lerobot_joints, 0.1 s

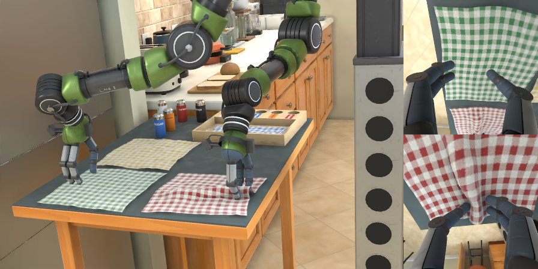R joints -76 11 70 11 -42 163, 192 283 18, 0 1 -100, -4 -100 -1, 28, tips 0 -9 147, 12 35 147, -12 36 147. L joints 19 27 54 37 -97 68, 588 329 62, 0 1 -100, -4 -100 -1, 59, tips 0 38 146, 12 -37 146, -12 -37 146. Torso joints 807. Base. Camera -188 1393 525, 37 -88 -29, -93 -36 -9
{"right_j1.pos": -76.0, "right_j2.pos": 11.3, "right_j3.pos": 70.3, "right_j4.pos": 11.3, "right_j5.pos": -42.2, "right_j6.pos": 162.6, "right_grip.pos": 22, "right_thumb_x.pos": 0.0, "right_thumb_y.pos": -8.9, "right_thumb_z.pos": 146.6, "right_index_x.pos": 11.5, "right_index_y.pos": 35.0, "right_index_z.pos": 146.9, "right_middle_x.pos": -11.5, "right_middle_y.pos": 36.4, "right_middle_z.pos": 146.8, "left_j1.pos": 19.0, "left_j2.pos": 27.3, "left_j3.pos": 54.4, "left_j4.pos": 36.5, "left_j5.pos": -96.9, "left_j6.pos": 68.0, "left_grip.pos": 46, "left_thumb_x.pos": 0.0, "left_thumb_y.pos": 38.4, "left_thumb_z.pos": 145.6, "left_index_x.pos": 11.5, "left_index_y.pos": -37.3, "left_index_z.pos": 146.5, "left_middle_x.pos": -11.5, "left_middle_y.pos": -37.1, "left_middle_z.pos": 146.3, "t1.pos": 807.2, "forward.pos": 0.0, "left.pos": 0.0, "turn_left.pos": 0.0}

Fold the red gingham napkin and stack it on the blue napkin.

{"right_j1.pos": -75.9, "right_j2.pos": 11.1, "right_j3.pos": 70.0, "right_j4.pos": 11.3, "right_j5.pos": -42.1, "right_j6.pos": 162.5, "right_grip.pos": 15, "right_thumb_x.pos": 0.0, "right_thumb_y.pos": -0.8, "right_thumb_z.pos": 144.1, "right_index_x.pos": 11.5, "right_index_y.pos": 32.3, "right_index_z.pos": 146.4, "right_middle_x.pos": -11.5, "right_middle_y.pos": 33.8, "right_middle_z.pos": 146.3, "left_j1.pos": 19.0, "left_j2.pos": 27.3, "left_j3.pos": 54.5, "left_j4.pos": 36.5, "left_j5.pos": -96.9, "left_j6.pos": 68.0, "left_grip.pos": 47, "left_thumb_x.pos": 0.0, "left_thumb_y.pos": 38.7, "left_thumb_z.pos": 145.6, "left_index_x.pos": 11.5, "left_index_y.pos": -37.7, "left_index_z.pos": 146.5, "left_middle_x.pos": -11.5, "left_middle_y.pos": -37.2, "left_middle_z.pos": 146.3, "t1.pos": 807.0, "forward.pos": 0.0, "left.pos": -0.1, "turn_left.pos": 0.0}
